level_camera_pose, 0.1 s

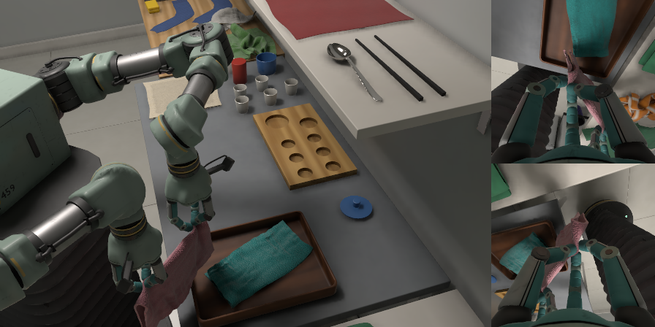R -226 715 514, -1 100 0, -88 -1 48, 6, tips 0 -2 142, 12 10 148, -10 12 148. L -148 714 658, 1 100 0, 88 -1 -48, 8, tips 0 -3 139, 13 -10 148, -12 -9 148. Base. Camera 899, -4 65 76, 100 6 0
R443679379499600500412499548006t500500500i500500500m500500500 L463679414501600500588499452008t500500500i500500500m500500500 B500500500

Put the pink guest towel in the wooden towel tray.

R447679380500600500419500558005t500511492i498495499m500493499 L471678414502600501581498442006t500495497i498505499m502504499
